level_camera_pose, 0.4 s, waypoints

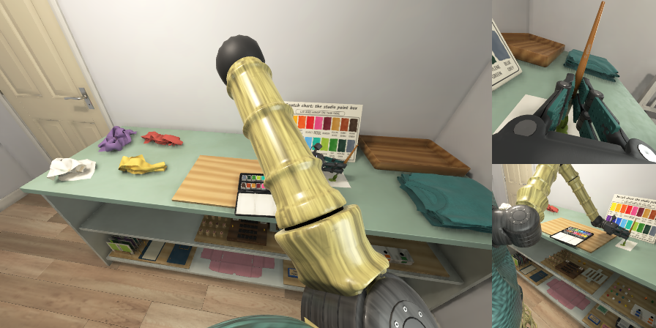R 422 492 657, 98 17 -11, -11 1 -99, 9. Base. Head -40 36. Camera 572, 0 59 81, 100 0 0
R605623414598517489489501401009 B500500500 E500500

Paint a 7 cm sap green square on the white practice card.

R607622414598517489489501401000
